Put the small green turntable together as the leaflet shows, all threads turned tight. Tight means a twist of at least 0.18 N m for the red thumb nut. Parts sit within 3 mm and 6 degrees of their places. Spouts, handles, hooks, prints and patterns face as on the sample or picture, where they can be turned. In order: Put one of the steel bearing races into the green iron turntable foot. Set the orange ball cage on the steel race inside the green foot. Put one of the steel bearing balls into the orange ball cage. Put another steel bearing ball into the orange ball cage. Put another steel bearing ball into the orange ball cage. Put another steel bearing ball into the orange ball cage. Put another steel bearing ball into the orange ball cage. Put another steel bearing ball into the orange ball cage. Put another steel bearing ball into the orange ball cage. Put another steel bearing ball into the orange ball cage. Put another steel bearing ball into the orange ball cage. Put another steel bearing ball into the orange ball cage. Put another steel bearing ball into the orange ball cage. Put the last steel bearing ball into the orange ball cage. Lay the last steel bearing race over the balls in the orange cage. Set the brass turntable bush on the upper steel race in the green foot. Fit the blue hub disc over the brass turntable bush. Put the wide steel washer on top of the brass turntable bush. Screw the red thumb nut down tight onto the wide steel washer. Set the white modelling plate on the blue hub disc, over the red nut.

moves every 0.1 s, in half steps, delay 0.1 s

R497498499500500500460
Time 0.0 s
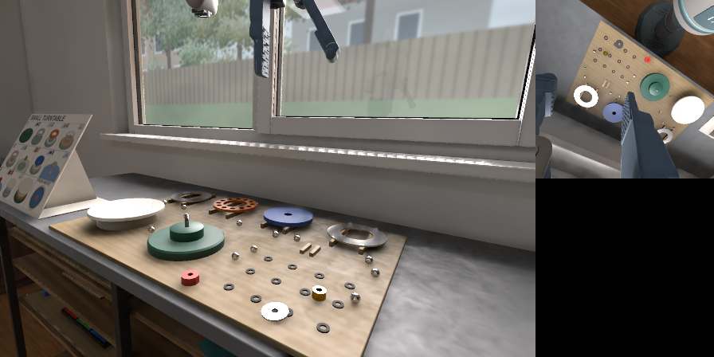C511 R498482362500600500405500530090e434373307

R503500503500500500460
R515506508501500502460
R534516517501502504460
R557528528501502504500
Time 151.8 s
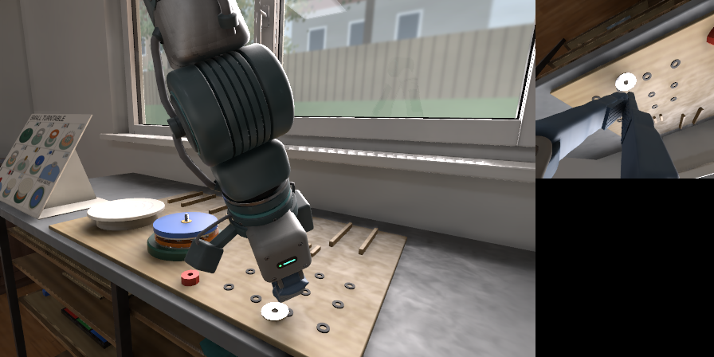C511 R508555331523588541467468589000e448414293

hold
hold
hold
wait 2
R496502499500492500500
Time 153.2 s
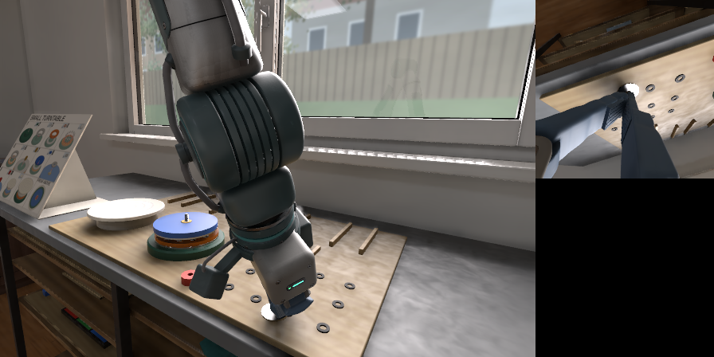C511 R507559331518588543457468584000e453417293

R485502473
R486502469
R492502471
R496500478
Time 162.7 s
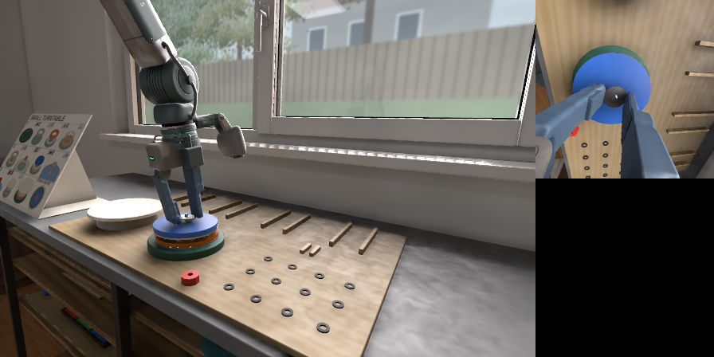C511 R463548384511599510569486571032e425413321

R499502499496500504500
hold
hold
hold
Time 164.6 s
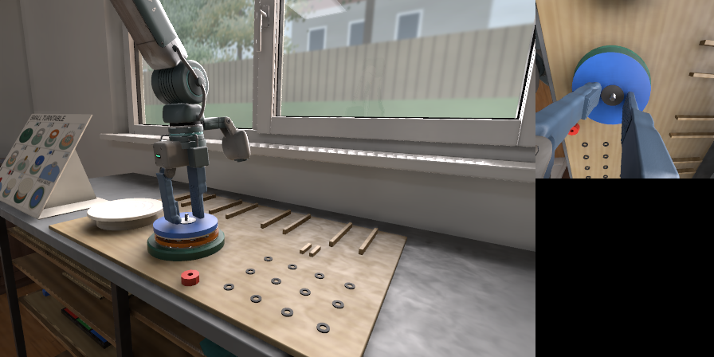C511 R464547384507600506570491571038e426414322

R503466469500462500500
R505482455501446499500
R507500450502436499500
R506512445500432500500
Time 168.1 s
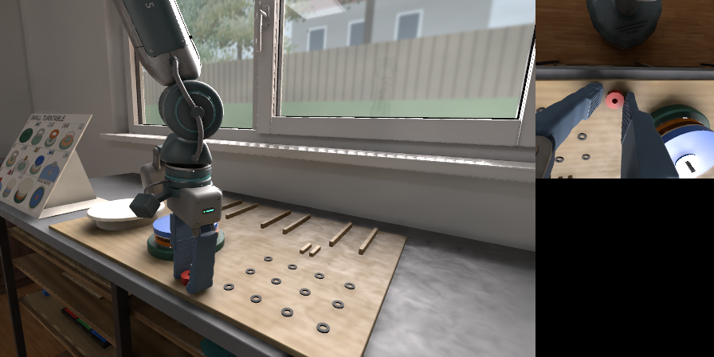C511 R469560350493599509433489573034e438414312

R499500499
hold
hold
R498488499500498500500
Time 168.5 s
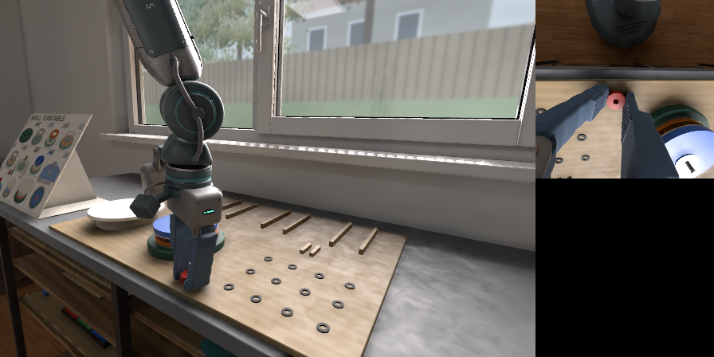C511 R469561350492599509433488573027e438414312

R497472500500494500500
R496456504500480500500
R493452510500462500500
R493462516500444500500
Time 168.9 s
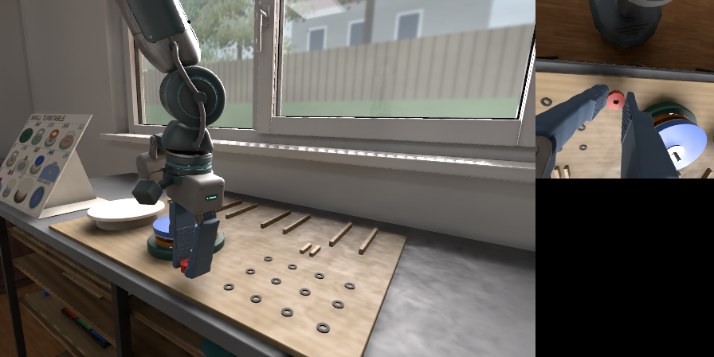C511 R468555351491599508426488566027e435412310

R493478519500434500500
R493486519500430500500
R494488519500430500500
R494488519500430500500
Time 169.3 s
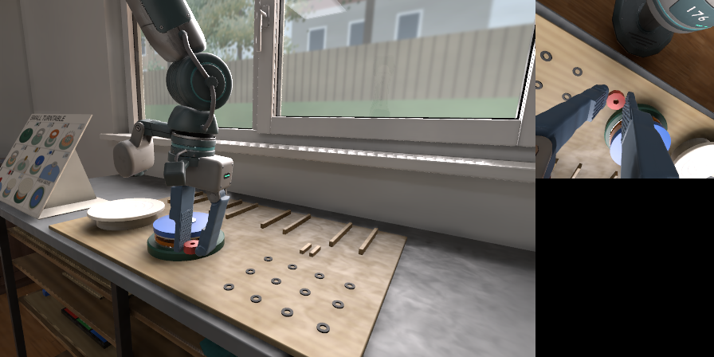C511 R467550355488599503404488525027e433412310

R494488518500430500500
R494486519500430500500
R493486520500430500500
R495488519500430500500
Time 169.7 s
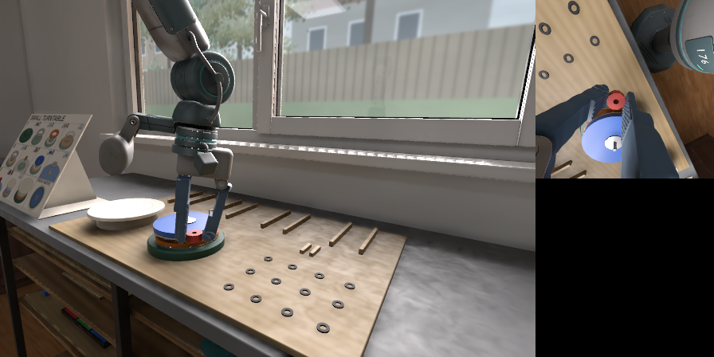C511 R466548359488599497404488475027e432412313

R494488519500430500500
R494488519500430500500
R493488519500430500500
R495488519500430500500
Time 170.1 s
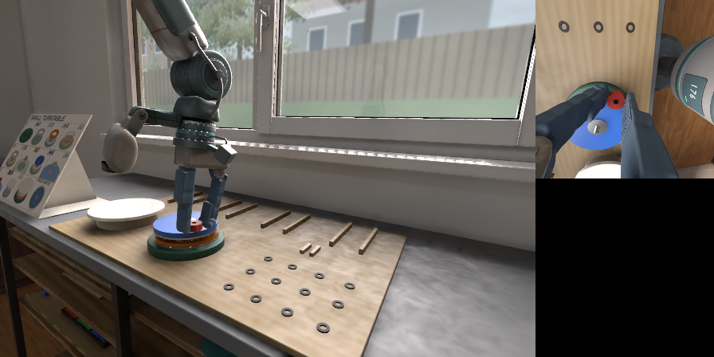C511 R465546363491599492428488432027e431413316

R495486518501430499500
R496486521502430499500
R496486521499428498500
R496488521499428498500
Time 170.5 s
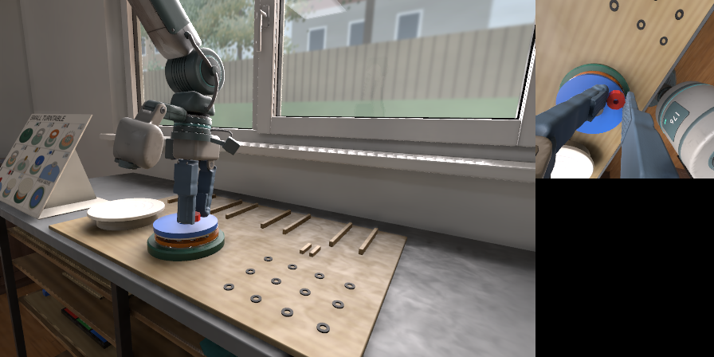C511 R465544368496599489471488405027e429413318

R495488520500430500500
R497488521500430500500
R496488520500430500500
R495488522500430500500
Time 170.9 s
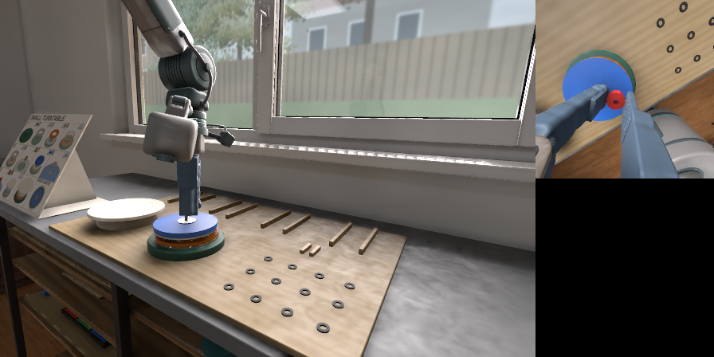C511 R464542372503599488521487403027e427413319

R494486521502430501500
R496486520501430498500
R495488520501430498500
R496498519500438500500
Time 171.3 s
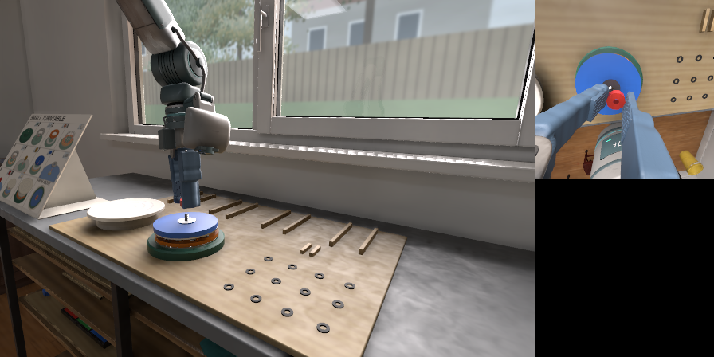C511 R463540377509599491566487426027e424413319

R496508516500450500500
R496516508500470500500
R498516501
R499510498
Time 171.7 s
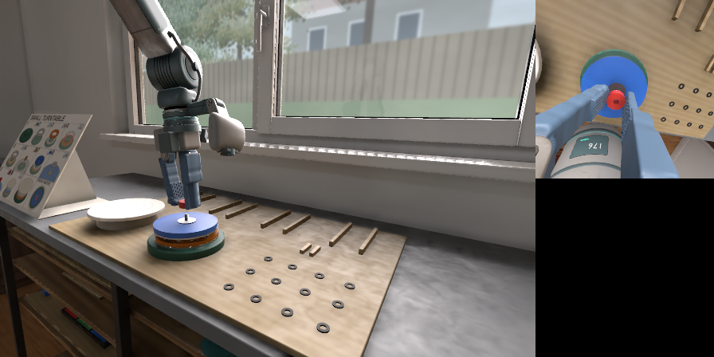C511 R463542380511599493585487449027e424413321

hold
hold
R499498498500498500500
hold
hold
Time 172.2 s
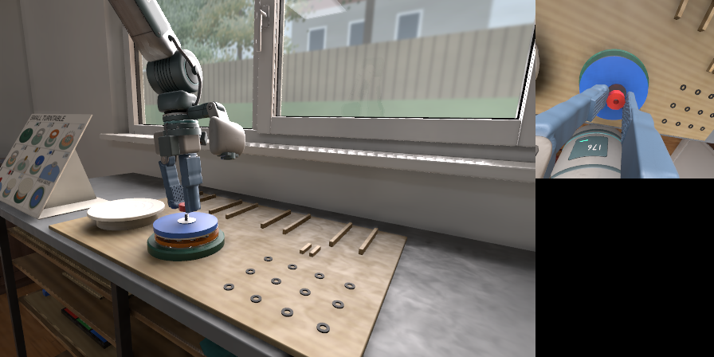C511 R463543380511599494585487449027e424413322

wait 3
R499502498
R501506497499500498500
R500508496
R498506497
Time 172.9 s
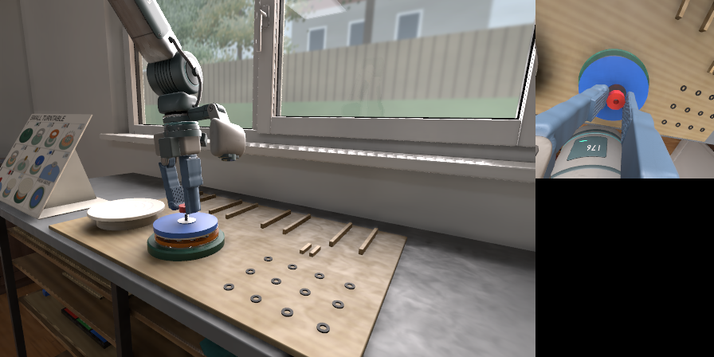C511 R463544380511599493585487450027e424414322

R499504498
R499504498
hold
hold
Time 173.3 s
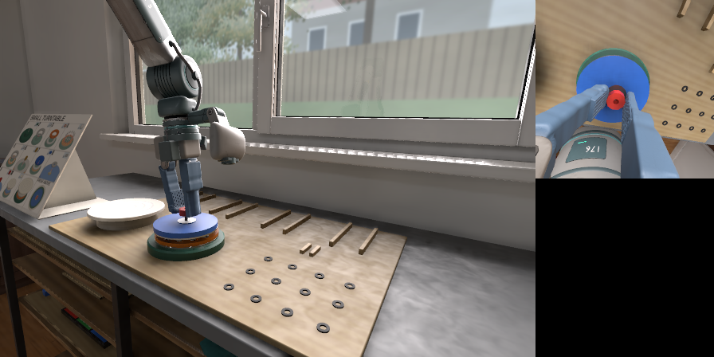C511 R463545379511599493585487450027e425414323

hold
R499500498
R500504500
R500506500
R499504498
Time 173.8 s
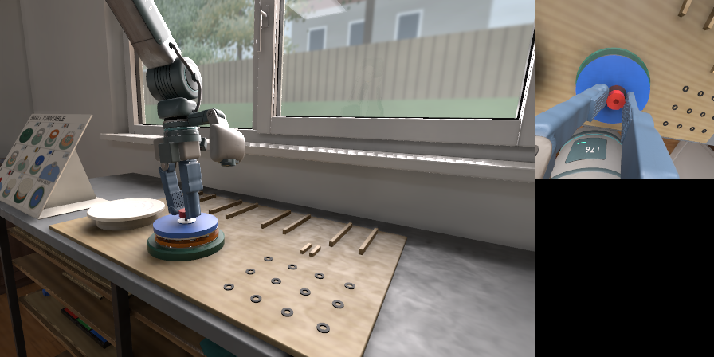C511 R463546379511599493585487450027e425415324

hold
R497498499500504500500
R495498496500524500500
R494498494500548500500
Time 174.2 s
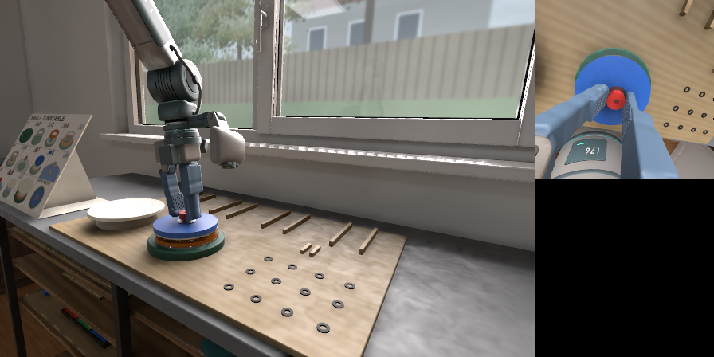C511 R463547379511599493585487449026e425415324

R491498491500580500500
R488498489500602500500
R485498490500614500500
R483498493500616500500
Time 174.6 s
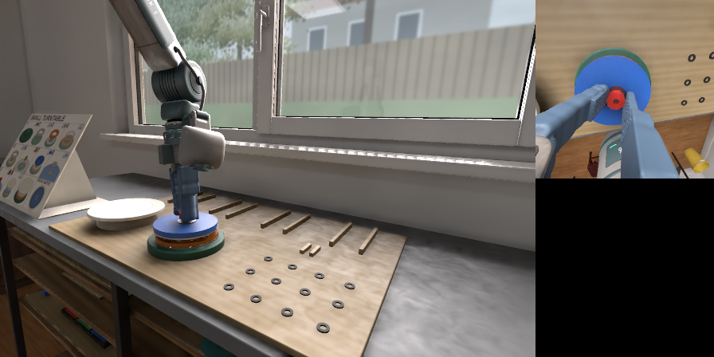C511 R462547378506599488549487414027e426416325

R483498495499616502500
R482498499500614502500
R484498500500616500500
R484498503500616500500
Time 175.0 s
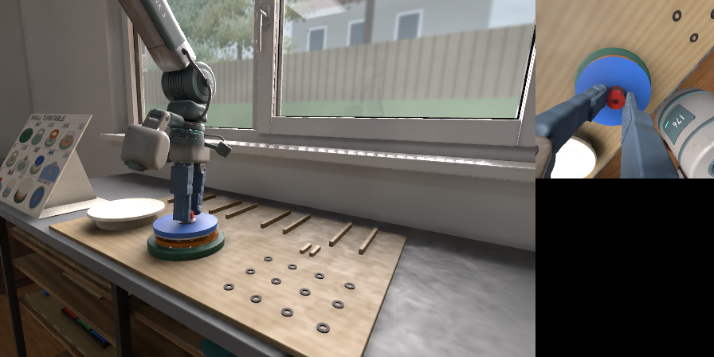C511 R459547378495599487469487406027e428416326

R485498507500616500500
R487498507501616501500
R489498509502616501500
R492498509500616500500
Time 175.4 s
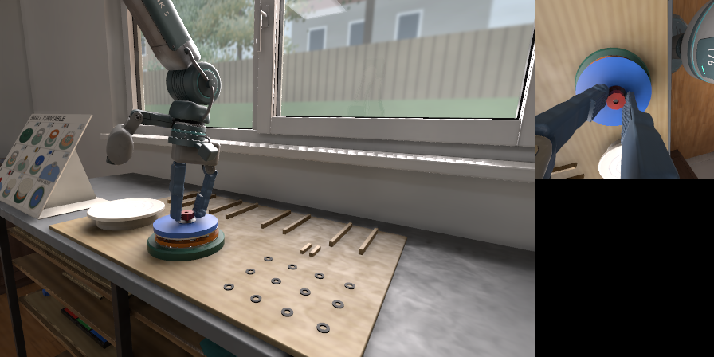C511 R457547380488599495410487459027e429416324

R494498511500616500500
R498498510500616500500
R500498510500616500500
R502498508500616500500
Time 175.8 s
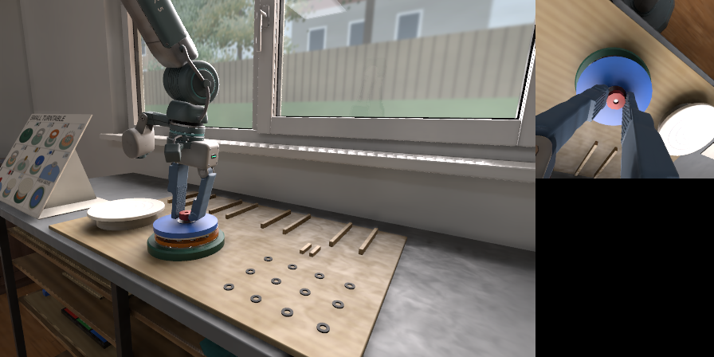C511 R457547383488599506409487539027e429415322

R505498506500616500500
R506498505500616500500
R508498502503614499500
R508498501503612499500
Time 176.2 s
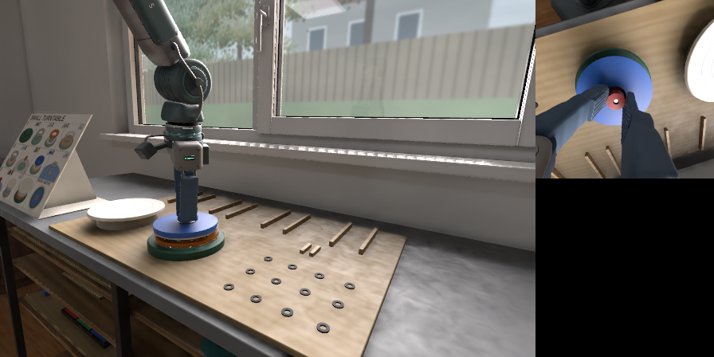C511 R459547385496599512467487594026e427414320

R510498497500612500500
R512498495500612500500
R512498492501610498500
R510498490501610497500
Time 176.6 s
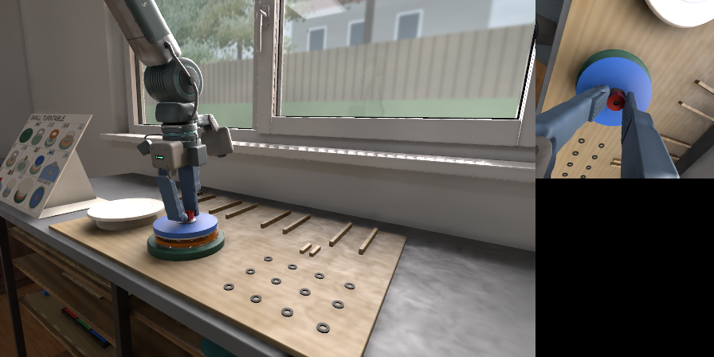C511 R461547385506599511545487588025e425413320

R510498487500612500500
R507498485500614500500
R504496484501600498500
R502496486501578498500
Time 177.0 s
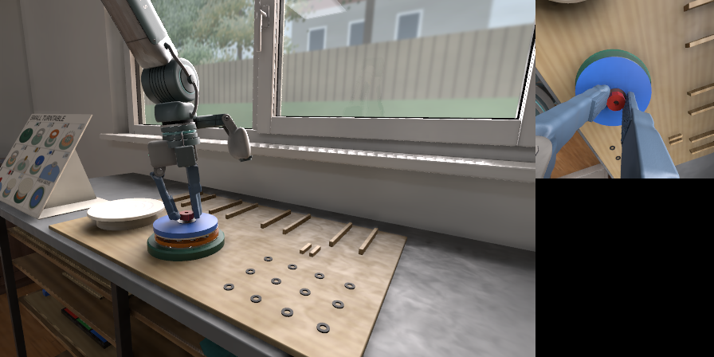C511 R463547383513599503595487529025e425414322

R499496490498546500500
R498498492498518500500
hold
R497498494500500500500
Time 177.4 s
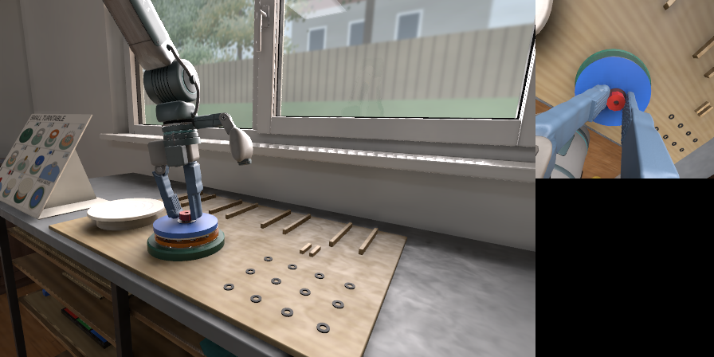C511 R463547382513599498599486492025e425414323

hold
R500498496500500500510
R500498496500500500509
hold
R498498496
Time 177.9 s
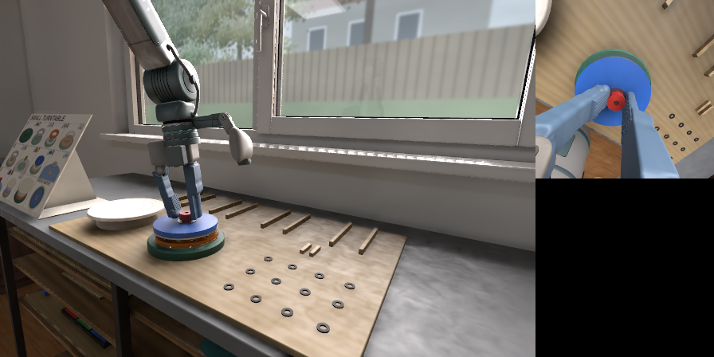C511 R463547381513599498599487491027e425414323

hold
R500498498500490498500
R502496500502478498500
R501496506502448498500
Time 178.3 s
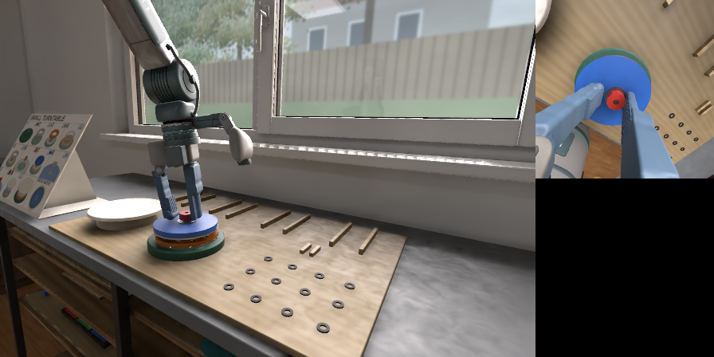C511 R464547381514599499599486494034e425414323

R499496512500412498500
R493498514500392500500
R491498512500390500500
R489498510502392501500
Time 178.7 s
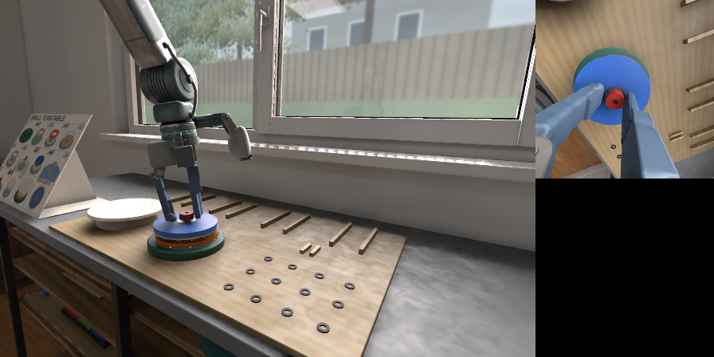C511 R463547383513599506588485545034e424413321

R486498509500392500500
R484498506500392500500
R483498503500390500500
R483498500501388502500
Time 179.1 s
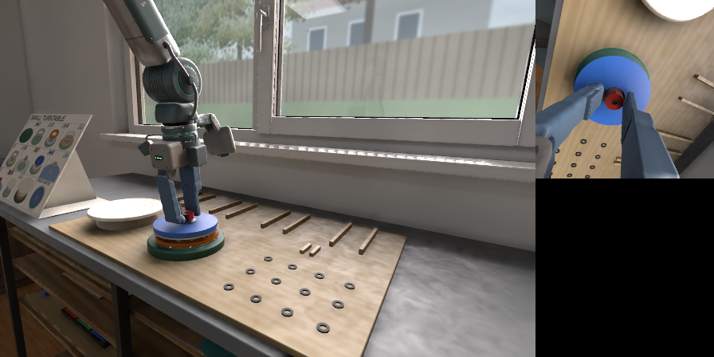C511 R461547385505599513532486594034e425413320

R481498497500384502500
R482498493500380500500
R482496489500376500500
R485496486500376500500
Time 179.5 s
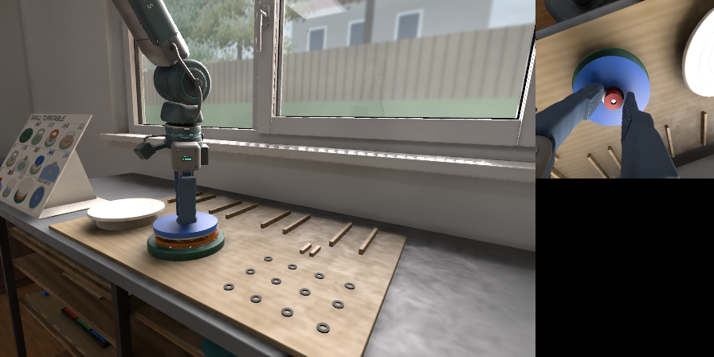C511 R458547385494599513453486587034e427414321

R488498483499376502500
R493500481498376501500
R495498480498376501500
R500498480500376500500
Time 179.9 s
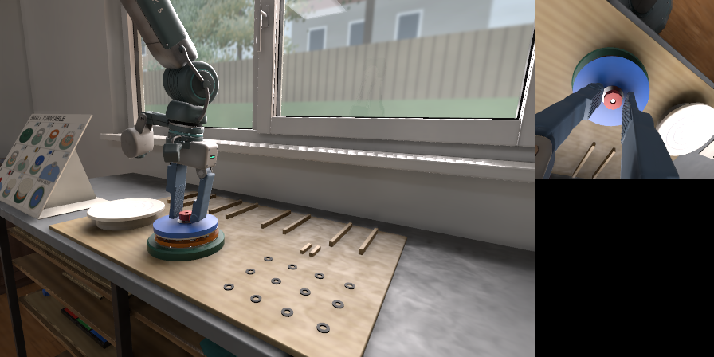C511 R455547382486599503403486519034e429415323

R504498480500378500500
R508498481500378500500
R511498485498378499500
R514498488498376499500
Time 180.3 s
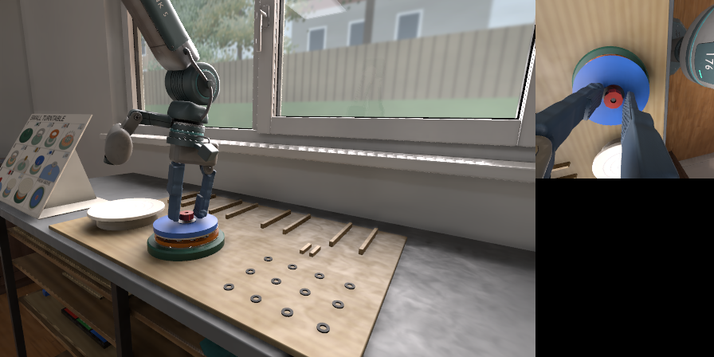C511 R456547378489599491424486437034e429416325

R516498492499376498500
R518496496499378498500
R518496500500378498500
R516498504500380500500
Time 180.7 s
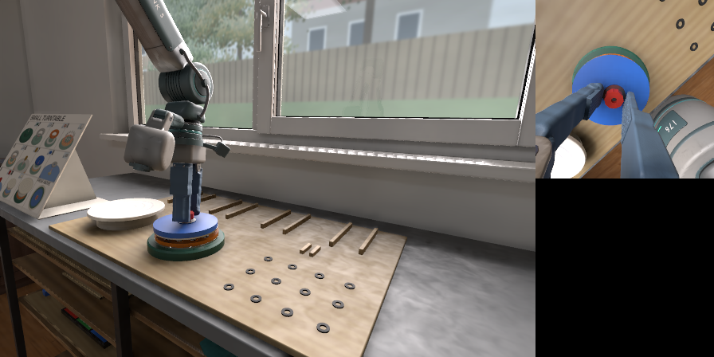C511 R460547377500599486500486401034e427416326

R509498506500408500500
R501498507498444499480
R498498506499476497500
R498498503501492498500
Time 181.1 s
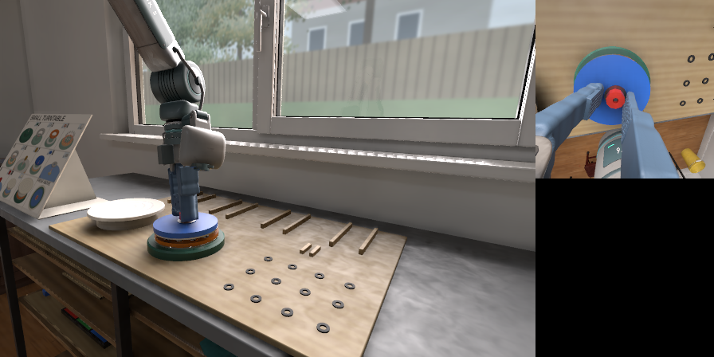C511 R462547378509599488561485422034e426415325

hold
R497498500
hold
hold
R496498499500526500500
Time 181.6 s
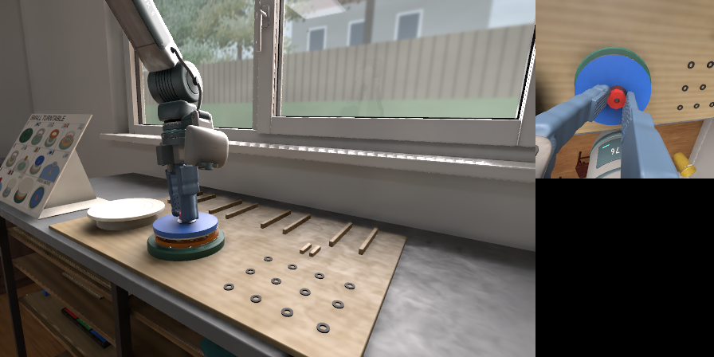C511 R462547378510599489564485425025e425415325

R493498497502552501500
R489498495502584501500
R486498497502606501500
R484498498500616500500
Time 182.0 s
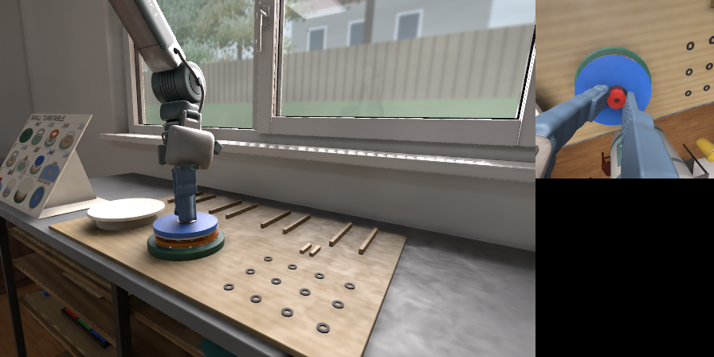C511 R461547378506599486537485408025e426416326

R484498500500618500500
R486498503502618500500
R487498504500618500500
R488498506500618500500
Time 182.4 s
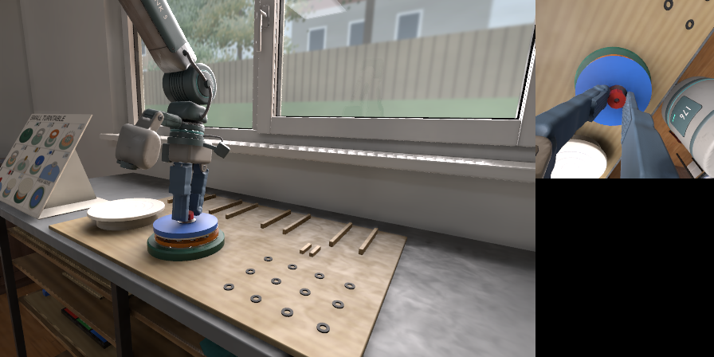C511 R458547378494599487456485411025e429417326

R489500509500618500500
R491500508500618500500
R493500510502620501500
R496500509502620500500
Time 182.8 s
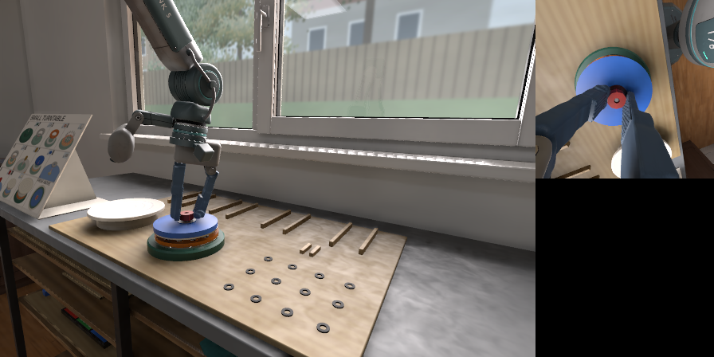C511 R456547381486599496405485474025e430416325

R498500508500618500500
R501500508500618500500
R502500506500618500500
R505500504500618500500
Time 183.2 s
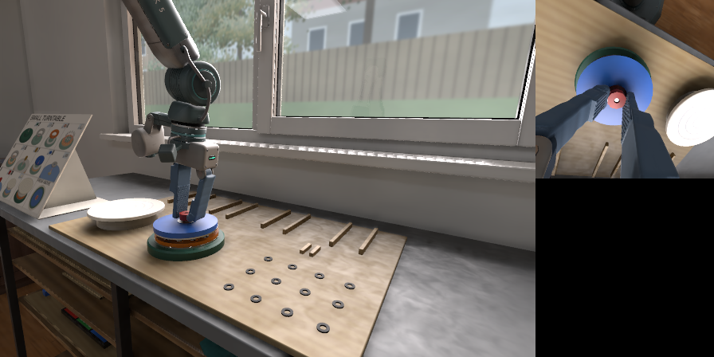C511 R457547383488599508417486554025e429415322

R506500503500618500500
R507500500500616500500
R507500498502614501500
R504500497502612500500
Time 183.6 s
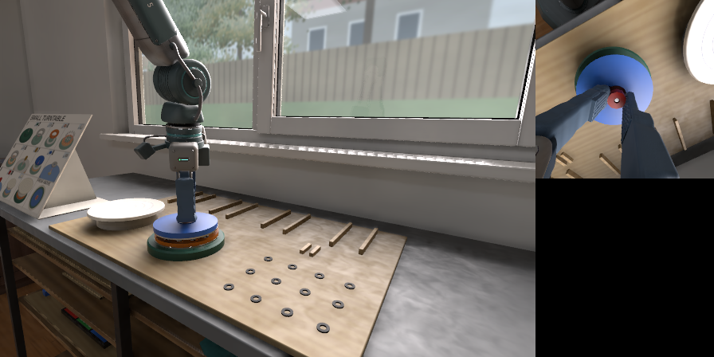C511 R460547385498599514485485598025e427413320

R506500494500610500500
R504500493500608500500
R502500490502606499500
R501500489502608499500
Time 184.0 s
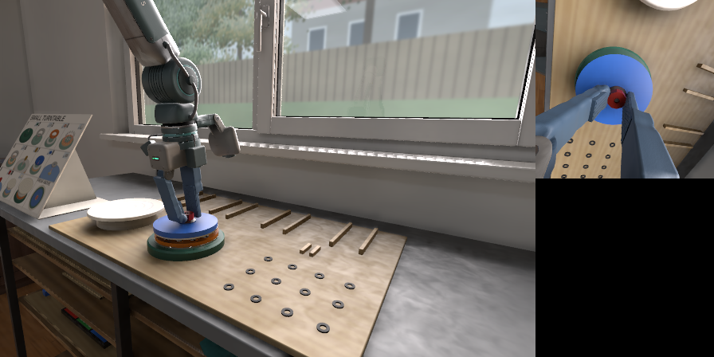C511 R462547384509599512559485580025e425413320

R499500489500612500500
R497500489500602500500
R497500491501582498500
R495500493500556500500
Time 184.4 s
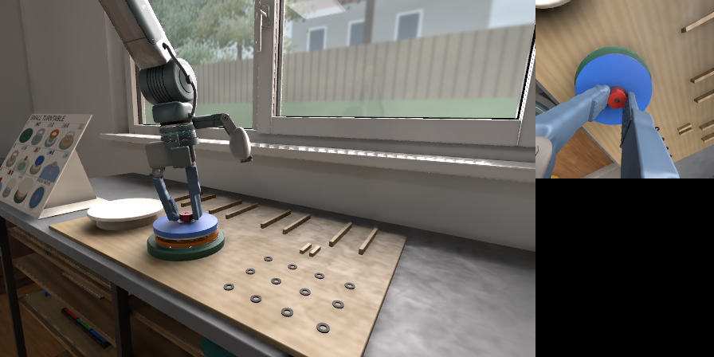C511 R463547381514599502597485517025e424414322

R496500498500528500500
hold
hold
R496500500500498500510
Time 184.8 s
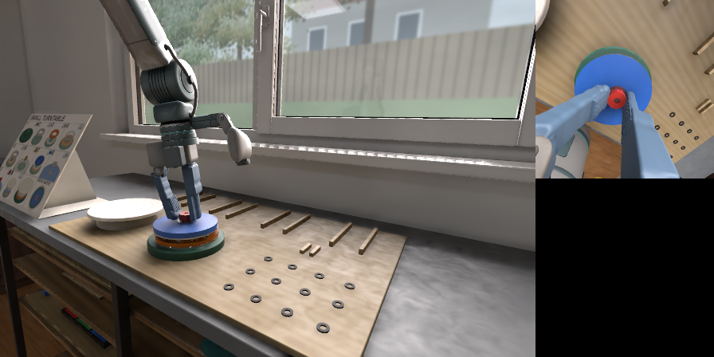C511 R463547381515599498599485491025e424414323

R496500500502498500509
hold
hold
hold
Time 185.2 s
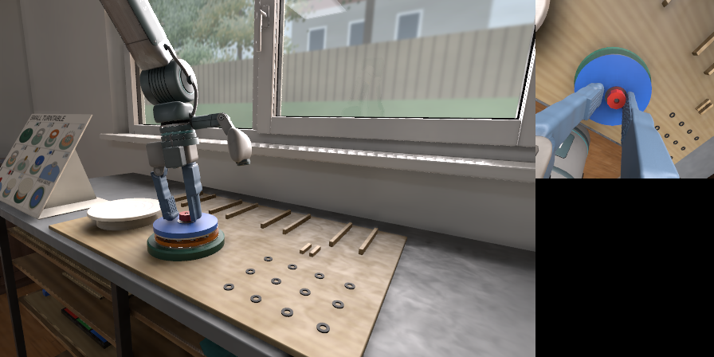C511 R463547381515599499599485491034e424414323

R498498502500488498500
R502498504500472500500
R501498508500438500500
R498498512498406500500
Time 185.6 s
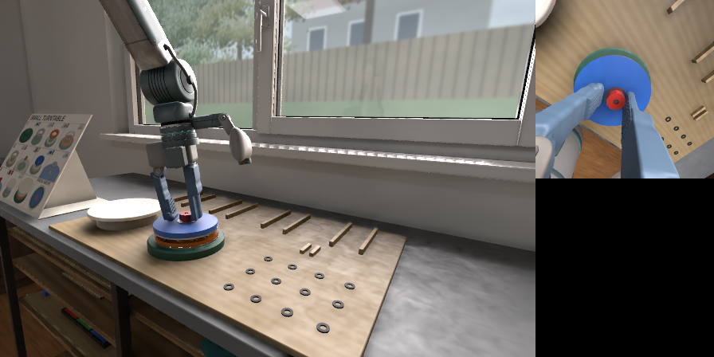C511 R464547382515599501599485504034e424414323

R493498513500390500500
R490498514500388500500
R488498510500390500500
R485498509500392500500
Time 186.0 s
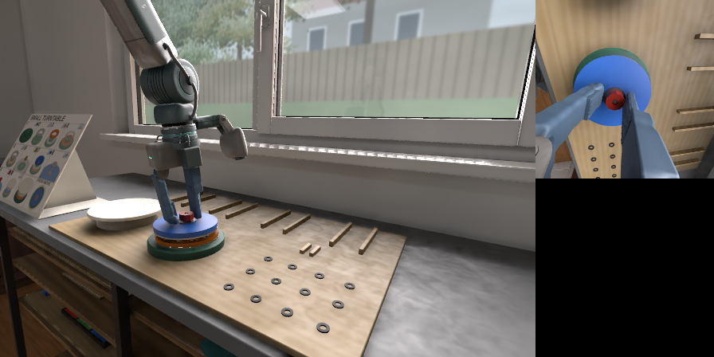C511 R462548384510599510568485572034e425413321

R484498506501392502500
R483498502501390502500
R481498500500388500500
R481498496502384500500
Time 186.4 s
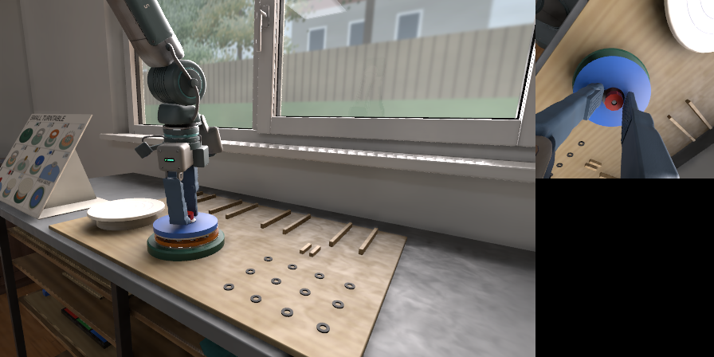C511 R459548385500599514499486599034e426413320

R481496492500378500500
R485496487500376500500
R486498485499376502500
R489500482499376501500
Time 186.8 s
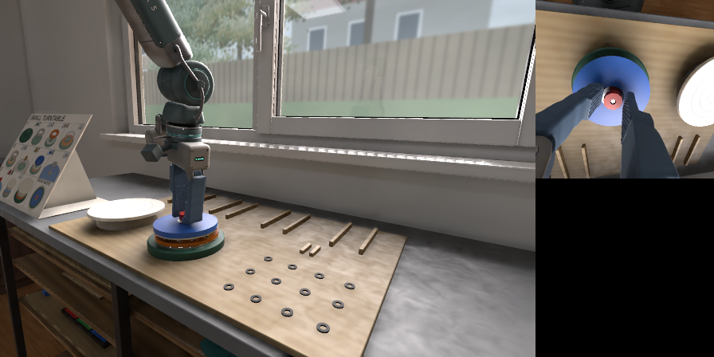C511 R456547384490599510424486564034e428414321

R493500480498376501500
R496498480500378500500
R501498480500378500500
R505498480500376500500
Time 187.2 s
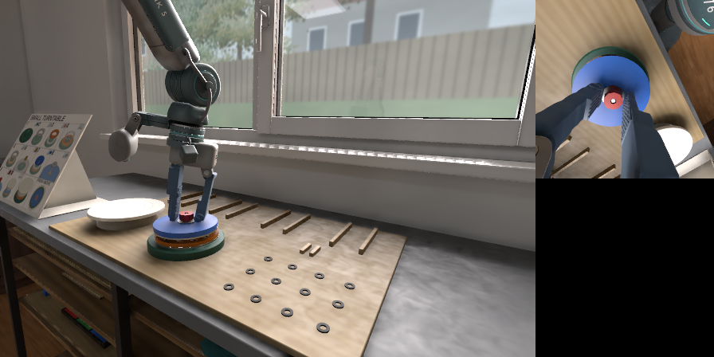C511 R455548380486599498403486482034e429416324

R509498482498376499500
R512496486498378499500
R515496489498378499500
R517498492499378498500
